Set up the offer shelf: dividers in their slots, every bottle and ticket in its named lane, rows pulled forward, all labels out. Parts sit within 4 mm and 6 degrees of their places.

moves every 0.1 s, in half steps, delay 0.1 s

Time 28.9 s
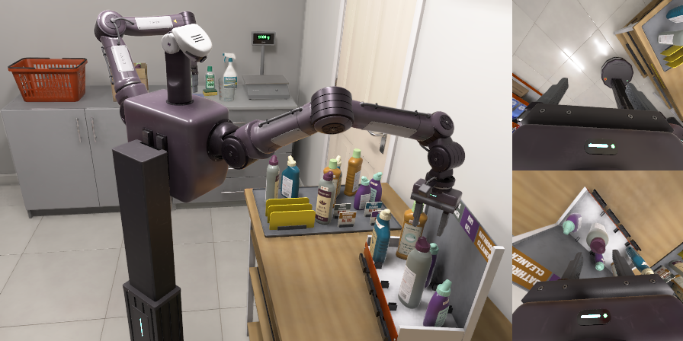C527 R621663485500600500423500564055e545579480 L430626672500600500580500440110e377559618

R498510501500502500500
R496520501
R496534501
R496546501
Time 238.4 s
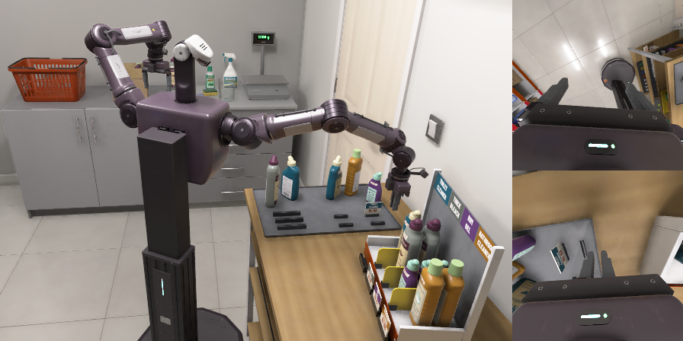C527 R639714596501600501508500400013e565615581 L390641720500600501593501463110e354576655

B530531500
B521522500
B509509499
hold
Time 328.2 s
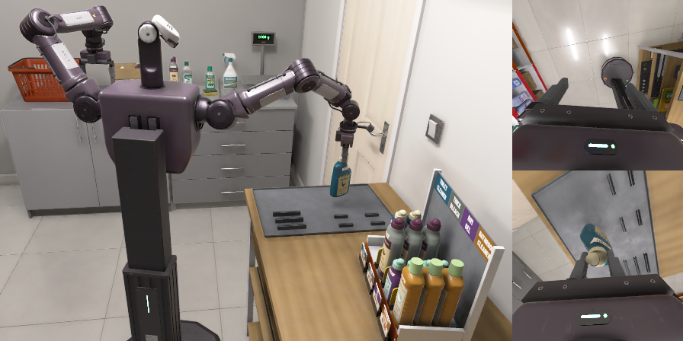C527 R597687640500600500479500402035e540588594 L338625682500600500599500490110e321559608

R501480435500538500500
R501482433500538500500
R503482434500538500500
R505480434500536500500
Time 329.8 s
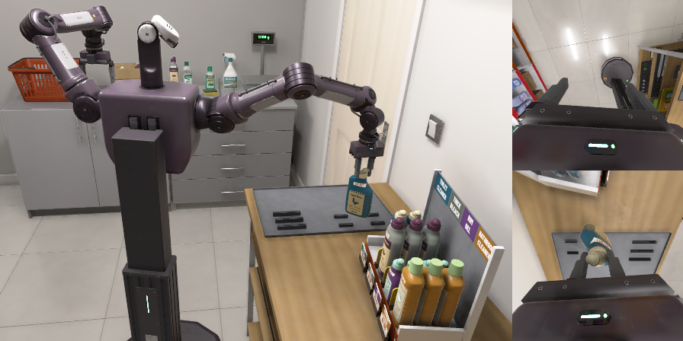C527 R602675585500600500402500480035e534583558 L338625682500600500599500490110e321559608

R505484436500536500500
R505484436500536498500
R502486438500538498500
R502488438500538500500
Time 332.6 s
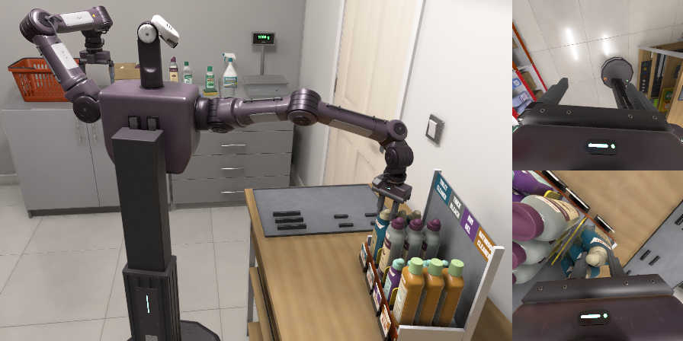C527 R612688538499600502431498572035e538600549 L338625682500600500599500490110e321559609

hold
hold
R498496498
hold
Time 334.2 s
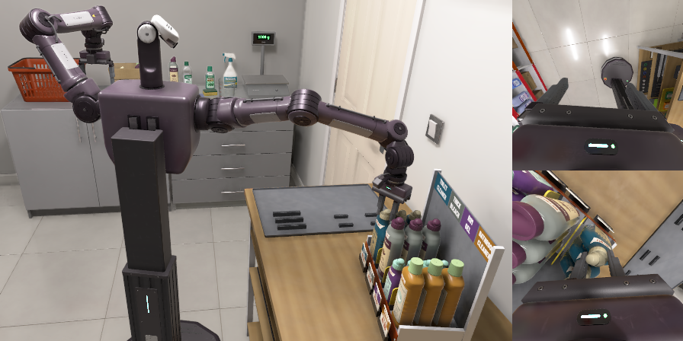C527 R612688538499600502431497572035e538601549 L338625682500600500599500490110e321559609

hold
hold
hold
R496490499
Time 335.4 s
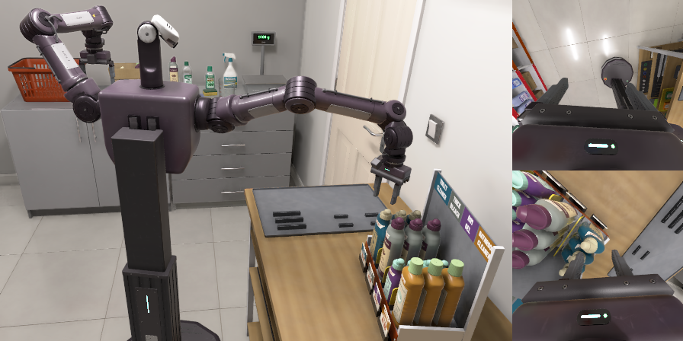C527 R608673543499600502431498572052e535591549 L338625682500600500599500490110e321559609

R434480580498500500500
R431484584
R433486584500500500500e466472484
R438486581e471474491
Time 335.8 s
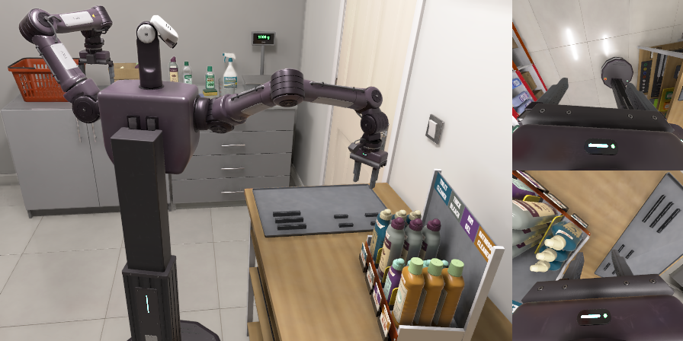C527 R594669561500600500431500572052e525584541 L338625682500600500599500490110e322559609

R438486577e481486491
R449488560
R465492537
R481496517
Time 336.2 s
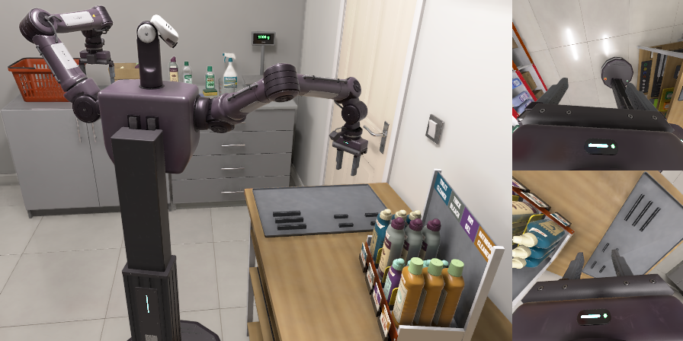C527 R583666576500600500431500572052e520580539 L338625683500600500599500490110e322559609

R493498505
R498500500500500500500
hold
hold
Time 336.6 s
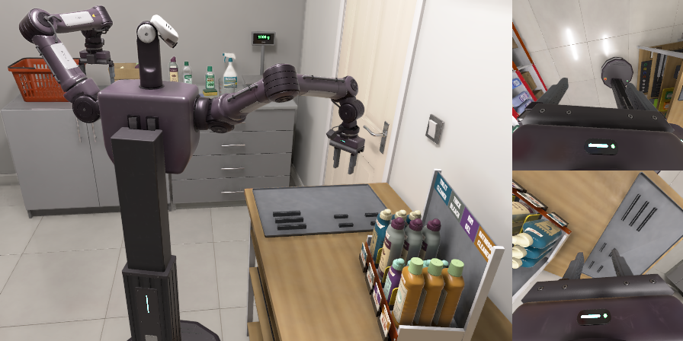C527 R582666578500600500431500572052e519580538 L338625682500600500599500490110e322559609

hold
hold
hold
hold
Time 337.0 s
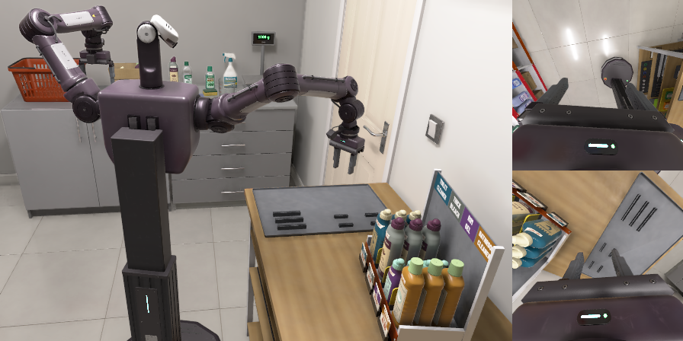C527 R581666578500600500431500572052e520580539 L338625682500600500599500490110e322559609

hold
hold
hold
hold
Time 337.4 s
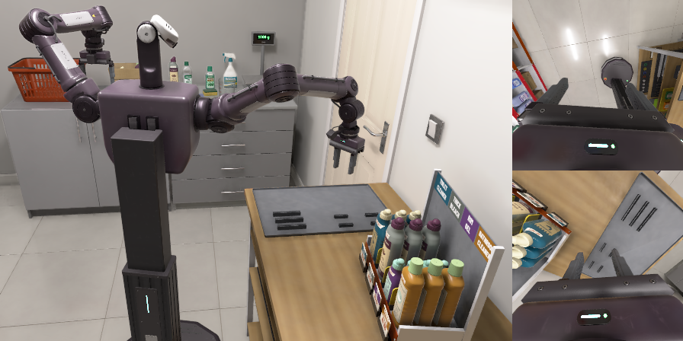C527 R582666578500600500431500572052e520580539 L338625682500600500599500490110e322559609

done
